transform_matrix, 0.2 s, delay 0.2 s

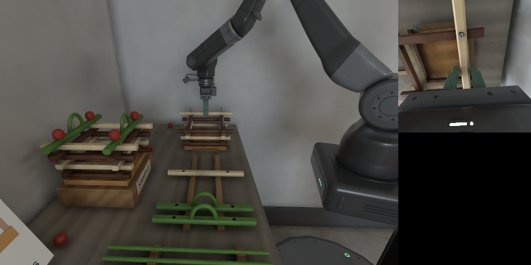R 600 -237 113, 0 0 -100, 29 -96 0, 27. Base. Camera 331 597 397, 31 -86 -40, -94 -34 -1
matrix: 0.957 0.290 -0.003 0.600 0.290 -0.957 0.000 -0.237 -0.003 -0.001 -1.000 0.113; gripper: 0.027
base: 0.000 0.000 0.000

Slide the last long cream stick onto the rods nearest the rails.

matrix: 0.957 0.290 -0.002 0.595 0.290 -0.957 0.000 -0.221 -0.002 0.000 -1.000 0.148
